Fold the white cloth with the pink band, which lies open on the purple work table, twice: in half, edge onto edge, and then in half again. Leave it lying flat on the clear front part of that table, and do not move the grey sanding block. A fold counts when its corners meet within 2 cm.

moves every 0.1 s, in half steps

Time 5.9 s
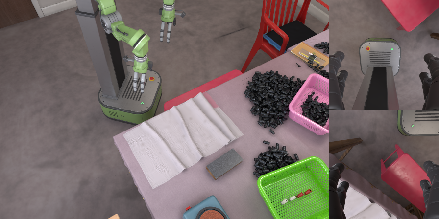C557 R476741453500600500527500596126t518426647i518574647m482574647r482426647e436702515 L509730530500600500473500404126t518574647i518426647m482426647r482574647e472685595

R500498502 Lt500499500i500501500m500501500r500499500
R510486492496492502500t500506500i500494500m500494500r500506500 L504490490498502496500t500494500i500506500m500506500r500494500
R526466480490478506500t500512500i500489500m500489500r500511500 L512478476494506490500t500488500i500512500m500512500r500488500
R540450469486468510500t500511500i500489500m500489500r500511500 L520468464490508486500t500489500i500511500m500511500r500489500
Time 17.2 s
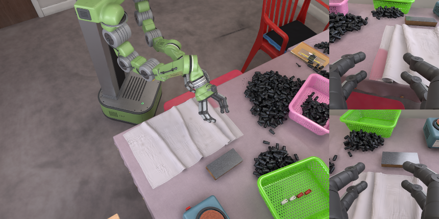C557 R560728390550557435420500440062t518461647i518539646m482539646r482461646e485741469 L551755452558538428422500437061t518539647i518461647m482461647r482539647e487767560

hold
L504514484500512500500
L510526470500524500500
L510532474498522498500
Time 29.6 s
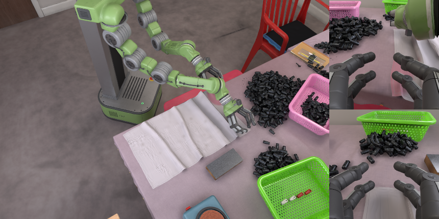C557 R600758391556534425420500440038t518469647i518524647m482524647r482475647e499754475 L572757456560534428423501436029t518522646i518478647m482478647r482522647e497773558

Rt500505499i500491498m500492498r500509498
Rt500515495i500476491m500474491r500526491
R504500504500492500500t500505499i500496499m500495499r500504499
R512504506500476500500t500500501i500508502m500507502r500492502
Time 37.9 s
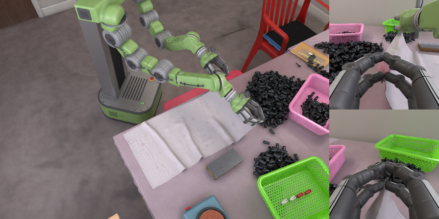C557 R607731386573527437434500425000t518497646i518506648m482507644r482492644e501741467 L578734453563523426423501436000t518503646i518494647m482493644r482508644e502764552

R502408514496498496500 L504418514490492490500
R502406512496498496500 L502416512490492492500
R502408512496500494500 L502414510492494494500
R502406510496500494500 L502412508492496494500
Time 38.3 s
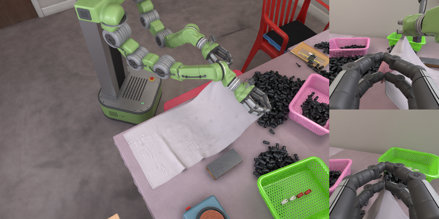C557 R607715388574523437435500424000t518497646i518506648m482507644r482492644e503733467 L579718455567515428427501432000t518503646i518494647m482493644r482508644e503758549

R502408510496500496500 L502412508494496494500
R502406508496500496500 L500412508494496494500
R502408508496500494500 L498410508494496494500
R502408508496500494500 L498412508494496494500
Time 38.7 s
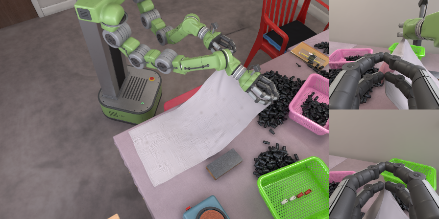C557 R608696389574519436435500424000t518497646i518506648m482507644r482492644e505722466 L579701456570510429428500430000t518503646i518494647m482493644r482508644e506750545

R502408510496500496500 L498410508494496494500
R502406510496500496500 L498410508494496494500
R500412510496500496500 L500416508494496494500
R498442506496500496500 L498446506
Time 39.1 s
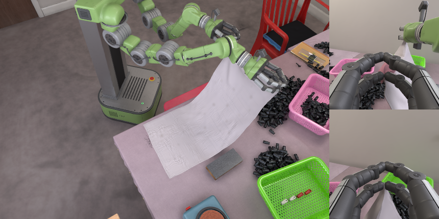C557 R609677390575515435435500424000t518497646i518506648m482507644r482492644e507709466 L579683457572504431430500428000t518503646i518494647m482493644r482508644e507740542

R498478504 L498478504
L500498502500500498500
hold
L498500504
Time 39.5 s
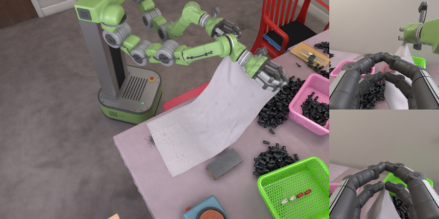C557 R609675390575514435435500424000t518497646i518506648m482507644r482492644e507708466 L580680457572503431431501428000t518503646i518494647m482493644r482508644e508738541

hold
hold
R498498504
R498498506 L498496504
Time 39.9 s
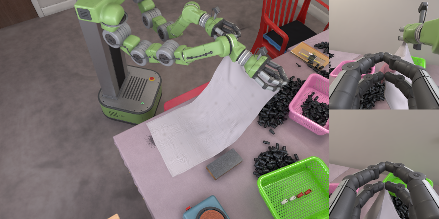C557 R609675391575514435435500424000t518497646i518506648m482507644r482492644e507708466 L579680457572503431431501428000t518503646i518494647m482493644r482508644e508738541

hold
L496496504
hold
hold
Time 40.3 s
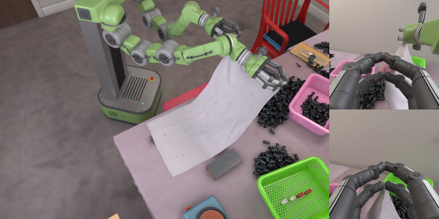C557 R609675391575514435435500424000t518497646i518506648m482507644r482492644e507708466 L579680457572503431431501428000t518503646i518494647m482493644r482508644e507738541

hold
hold
R470518488504504504500 L484534490500502502500
R442538475508510508500 L468568478502504502500
R428552465510512510500 L458588471502504502500
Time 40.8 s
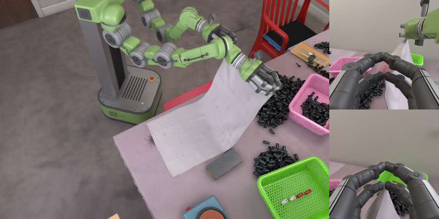C557 R602680388572519433432500427000t518497646i518506648m482507644r482492644e505712465 L575689454571504430429501429000t518503646i518494647m482493644r482508644e505743542

R427550463510512510500 L458584471502504502500
R428550465510512512500 L458586471502506502500
R426546465510514512500 L456580471502506502500
R424542465512514512500 L454572471500506500500
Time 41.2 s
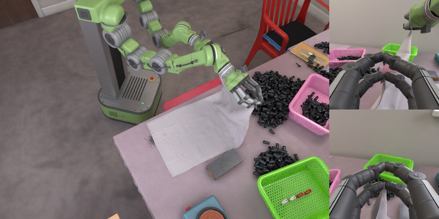C557 R587691380564529429426500433000t518497646i518506648m482507644r482492644e499719463 L566706448568506427427501432000t518503646i518494647m482493644r482508644e498754544

R419538463514512512500 L452562469500508500500
R415534461514512512500 L450554469500510500500
R415530459514514512500 L450546469500510500500
R417528459514514512500 L450544467500510500500
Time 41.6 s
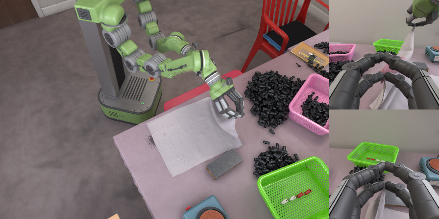C557 R572698372556539427421500439000t518497646i518506648m482507644r482492644e493722459 L557717442564506423423501436000t518503646i518494647m482493644r482508644e493761545

R417530461514514512500 L450540467500510500500
R419538461514512510500e468498482 L448540467500510500500
R423546461512512510500 L450540469502510500500
R429554463510510508500 L454538471502510500500
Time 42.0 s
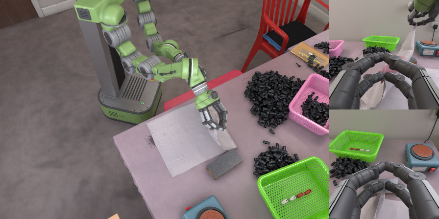C557 R555706364547550427416500446000t518497646i518506648m482507644r482492644e486722456 L546725434558507419419501441000t518503646i518494647m482493644r482508644e488764545

R434562465510510506500 L458536473502508502500
R436564467508510504500 L458536473502508502500
R436566465508510506500 L458534475502508502500
R438566465508510506500 L456536475502508502500
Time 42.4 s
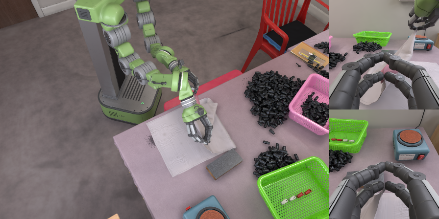C557 R540722355539557428412500453000t518497646i518506648m482507644r482492644e480729453 L537734427553509416415501447000t518503646i518494647m482493644r482508644e485766545

R440566467508510504500 L458536475502508500500
R442570469508510504500 L456536473502508500500
R446574467508508504500 L454538473502510502500
R450576469508508506500 L452538473504510504500
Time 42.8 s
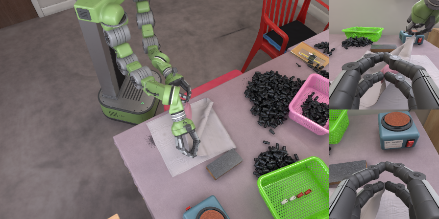C557 R528738348533562429409500458000t518497646i518506648m482507644r482492644e474735451 L527742421548511413412501452000t518503646i518494647m482493644r482508644e482767545

R454578469510508506500 L450542471506510504500
R458582471510508504500 L450544471508508504500
R462576473508508504500 L452540475508508504500
R474550484 L468524486504506502500
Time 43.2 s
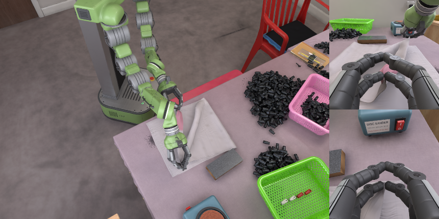C557 R519754342527568432407500463000t518497646i518506648m482507644r482492644e471740449 L517751415542517411410501457000t518503646i518494647m482493644r482508644e478767543

hold
L498498502
hold
R498498502
